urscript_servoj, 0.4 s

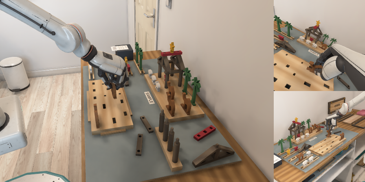R joints 13 -3 132 25 15 -23, 569 -55 146, 7 17 -98, 96 -28 2, 7, tips 21 50 176, 34 78 179, 9 79 178, -15 61 79, -31 59 72. Torso joints 501. Base. Camera 280 -807 630, 40 74 -54, 88 -48 -1
servoj([0.2233, -0.0445, 2.3034, 0.4377, 0.2610, -0.4041])
rq_move(242)
set_thumb([0.021, 0.050, 0.176])
set_index([0.034, 0.078, 0.179])
set_middle([0.009, 0.079, 0.178])
set_ring([-0.015, 0.061, 0.079])
set_little([-0.031, 0.059, 0.072])
set_torso([0.501])
set_base([0.000, 0.000, 0.0000])

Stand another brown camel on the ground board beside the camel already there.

servoj([0.4709, -0.0543, 2.3411, 0.8070, 0.3706, -1.0107])
rq_move(255)
set_thumb([0.023, 0.066, 0.172])
set_index([0.032, 0.069, 0.176])
set_middle([0.009, 0.073, 0.175])
set_ring([-0.015, 0.062, 0.079])
set_little([-0.030, 0.059, 0.073])
